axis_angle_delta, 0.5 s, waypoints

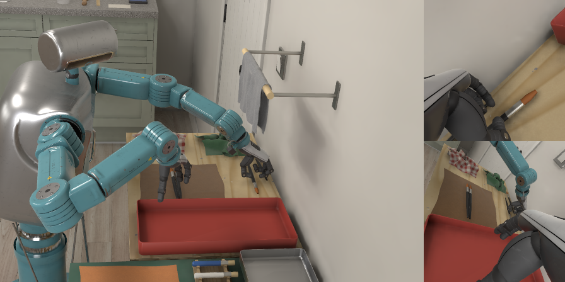R 402 -326 173, 0 0 -100, 57 82 -1, 96, tips 15 -12 123, 21 106 124, 4 106 125. L 707 -29 18, 0 0 -100, -100 0 0, 11, tips 17 -29 106, 18 -65 107, 7 -44 75. Base. Camera 262 -1662 1019, 15 87 -46, 99 -14 8

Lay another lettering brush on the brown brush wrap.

right thumb: 0.0 0.0 0.0
left position: -0.2 0.0 -2.6; rotation: -0.11 0.02 0.99 0.5; gripper: 1.1; thumb: 0.0 0.0 0.0; index: 0.0 0.0 0.0; middle: 0.0 0.1 0.0
